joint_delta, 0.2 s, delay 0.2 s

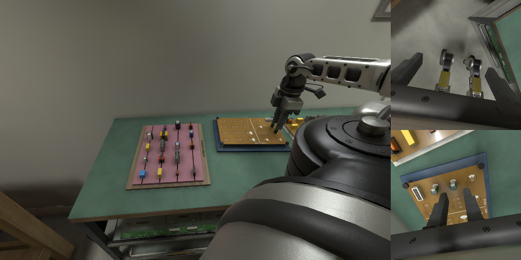R joints 81 117 -93 92 -86 79 -64, 181 -637 899, 1 0 -100, -62 79 0, 27. L joints 105 37 -91 111 -76 93 -106, 388 113 1022, 0 0 -100, 0 -100 0, 110. Torso joints 392. Base. Head -50 40. Camera 94 -65 1275, 49 -59 -64, -77 -64 0

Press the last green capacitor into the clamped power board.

R508459512627471516832500 L499500500500499499500500 B500500500
